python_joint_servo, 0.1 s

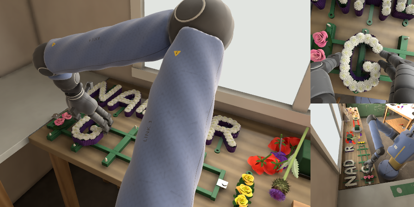R joints 127 11 -115 107 -69 10 -76, 762 51 50, 34 -7 -94, -20 -98 0, 104, tips 0 -68 176, 15 58 178, -15 59 178. Torso joints 450. Base. Camera 59 -315 683, 80 14 -58, 19 -98 2
arm.servo_j([2.217, 0.198, -2.005, 1.865, -1.206, 0.180, -1.327])
arm.gripper.move(0.104)
arm.move_thumb(0.000, -0.068, 0.176)
arm.move_index(0.015, 0.058, 0.178)
arm.move_middle(-0.015, 0.059, 0.178)
torso.move(0.450)
base.move(0.000, 0.000, 0.000)

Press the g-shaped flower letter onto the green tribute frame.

arm.servo_j([2.202, 0.195, -2.012, 1.865, -1.201, 0.168, -1.326])
arm.gripper.move(0.089)
arm.move_thumb(0.000, -0.035, 0.175)
arm.move_index(0.015, 0.033, 0.176)
arm.move_middle(-0.015, 0.033, 0.176)
